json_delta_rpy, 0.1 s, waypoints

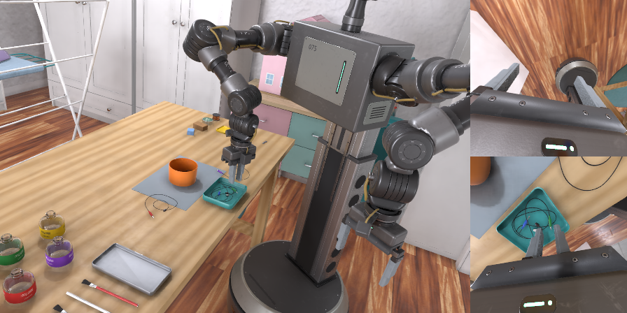R 378 -52 59, 0 0 -100, -99 -11 0, 22. L 414 479 160, 0 0 -100, 0 -100 0, 110. Base. Camera 1038 774 693, -55 -70 -46, -82 55 13

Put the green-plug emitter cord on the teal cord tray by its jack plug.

{"right": {"position": {"x": -0.7, "y": 0.6, "z": 143.9}, "rotation": {"roll": 0.0, "pitch": 0.1, "yaw": 0.0}}, "left": {"position": {"x": -0.8, "y": -0.2, "z": -0.2}}, "base": {"forward": 0.0, "left": 0.0, "turn_left": -0.1}}
